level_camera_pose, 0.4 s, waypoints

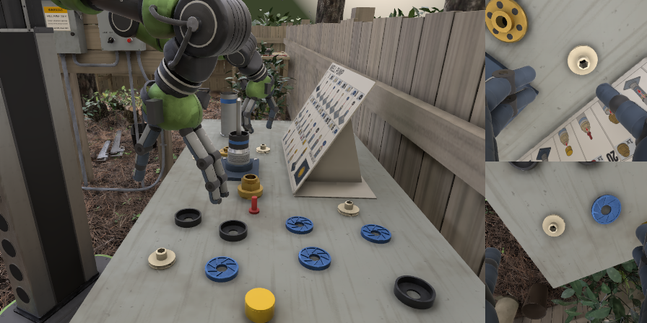R -99 220 468, 0 100 0, 91 0 -42, 126, tips 0 -75 146, 12 74 147, -12 74 147. L 52 276 988, -1 100 -1, 82 1 57, 59, tips 0 38 145, 12 -37 147, -12 -37 147. Base. Camera 365, 0 37 93, 100 -1 0
R475555367500600500591500458126t500500500i500500500m500500500 L513569497499600499582501557059t500500500i500500500m500500500 B500500500

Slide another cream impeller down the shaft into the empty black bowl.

L517575502500600500582500557059
